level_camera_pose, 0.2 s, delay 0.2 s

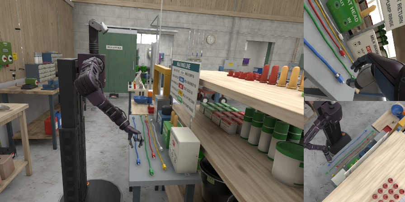R -61 492 914, 14 91 -39, 99 -10 13, 27, tips 13 20 105, 20 59 105, 5 59 106, -8 34 56, -18 33 50. Base. Camera 1431, 1 24 97, 100 -6 0
R485623479514591461599490513027t500500500i500500500m500500500r500500500l500500500 B500500500

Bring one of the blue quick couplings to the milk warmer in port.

R489638474514587454599491513027r500500501l500500499
